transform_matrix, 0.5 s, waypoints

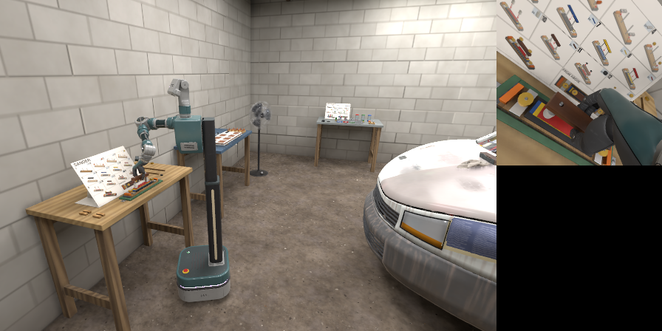R 384 -9 83, -9 4 -99, 90 -42 -10, 14, tips 15 33 122, 23 64 124, 6 60 123, -10 43 56, -22 42 51. Base. Camera -130 1754 768, -12 -94 -33, -99 13 0
matrix: 0.425 0.900 -0.094 0.384 0.905 -0.424 0.037 -0.009 -0.007 -0.100 -0.995 0.083; gripper: 0.014; thumb: 0.015 0.033 0.122; index: 0.023 0.064 0.124; middle: 0.006 0.060 0.123; ring: -0.010 0.043 0.056; little: -0.022 0.042 0.051
base: 0.000 0.000 0.000

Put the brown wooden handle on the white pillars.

matrix: 0.425 0.901 -0.092 0.384 0.905 -0.424 0.035 -0.009 -0.008 -0.098 -0.995 0.084; gripper: 0.039; thumb: 0.015 0.020 0.124; index: 0.023 0.072 0.125; middle: 0.006 0.073 0.126; ring: -0.010 0.041 0.064; little: -0.022 0.039 0.058
